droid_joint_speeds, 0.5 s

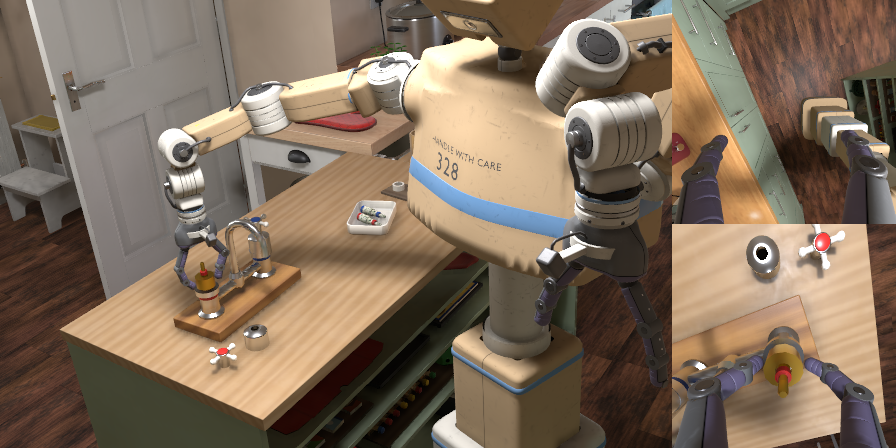R joints 66 62 -75 53 -78 -5 82, 362 -578 121, 0 0 -100, 100 -4 0, 47, tips 0 -32 146, 0 32 146. L joints -23 145 24 82 -85 50 -162, 366 455 483, 2 0 -100, 0 -100 0, 126, tips 0 75 146, 0 -74 147. Torso joints 669. Base. Camera 968 905 1015, -49 -75 -45, -81 58 -10

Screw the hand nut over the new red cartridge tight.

[0.18, 0.00, -0.37, 0.04, 0.11, 0.18, -1.92, 0.62, 0.000, 0.000, 0.000, 0.000, 0.000, 0.000, 0.00, 0.00, 0.00, 0.00, 0.00, 0.00, 0.00, 0.00, 0.000, 0.000, 0.000, 0.000, 0.000, 0.000, 0.001, 0.000, 0.000, 0.000]
